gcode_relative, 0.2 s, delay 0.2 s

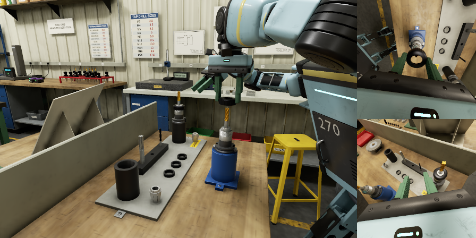R 507 -279 262, 74 34 -58, 42 -91 0, 36. L 443 -33 272, -1 1 -100, 83 -55 -2, 49. Camera 598 583 393, -1 -96 -29, -100 2 0

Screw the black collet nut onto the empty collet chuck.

T1 G91 G1 X0.0 Y-0.1 Z0.0
T2 G91 G1 X-0.2 Y-0.5 Z-5.8 A0.0 B0.0 C0.0 S39.3
